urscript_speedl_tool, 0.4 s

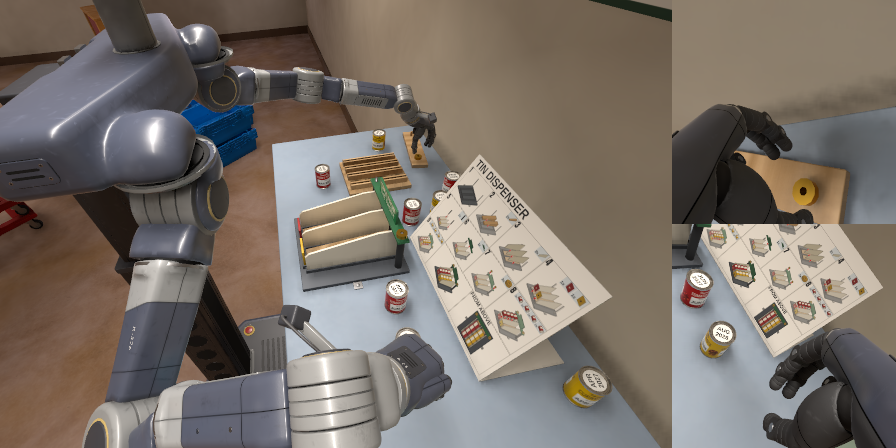R 59 478 170, 0 100 0, 76 0 64, 21, tips 15 29 124, 24 65 126, 7 65 126, -10 40 66, -22 39 60. L 282 649 1065, -1 100 -1, -78 -1 -63, 57, tips 15 -11 124, 24 -83 125, 6 -83 125, -10 -40 66, -21 -39 59. Base. Camera 720, -4 69 72, 100 5 0

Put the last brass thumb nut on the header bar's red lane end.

speedl(in_tool([0.000, 0.000, 0.000, 0.00, 0.00, 0.00]), a=5) # right
rq_move(200) # right
set_thumb([0.000, 0.000, 0.000]) # right
set_index([0.000, 0.000, 0.000]) # right
set_middle([0.000, 0.000, 0.000]) # right
set_ring([0.000, 0.000, 0.000]) # right
set_little([0.000, 0.000, 0.000]) # right
speedl(in_tool([0.000, 0.001, 0.003, 0.00, 0.00, 0.00]), a=5) # left
rq_move(104) # left
set_thumb([0.000, 0.000, 0.000]) # left
set_index([0.000, 0.000, 0.000]) # left
set_middle([0.000, 0.000, 0.000]) # left
set_ring([0.000, 0.000, 0.000]) # left
set_little([0.000, 0.000, 0.000]) # left
set_base([0.000, 0.000, 0.000])
